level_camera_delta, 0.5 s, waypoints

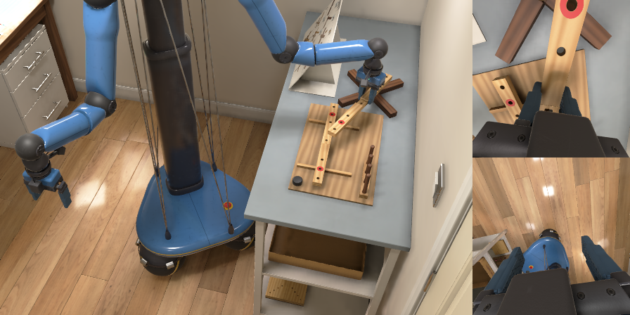R -572 1250 993, 0 100 0, -96 0 29, 94. L 476 1322 1522, 0 100 -1, 77 0 -63, 31. Base. Camera 2229, -1 73 68, 100 1 0

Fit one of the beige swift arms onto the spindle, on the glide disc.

R500500500 L581461678501551500469 B500500500
